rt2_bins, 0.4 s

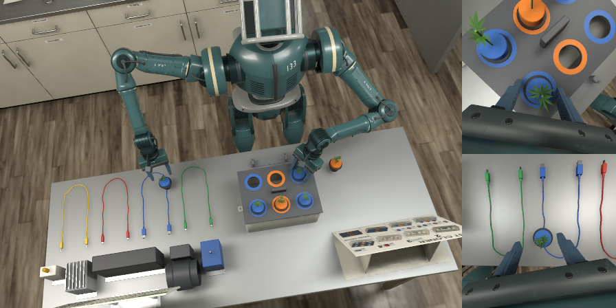R 284 -509 137, 30 6 -95, 18 -98 0, 66. L 396 51 165, 20 -33 -92, -85 -53 1, 62. Base. Camera 980 -193 1617, -44 -1 -90, 15 99 -8

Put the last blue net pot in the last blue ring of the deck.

0 128 126 111 128 129 128 103 128 128 145 128 128 128 112 128 128 128
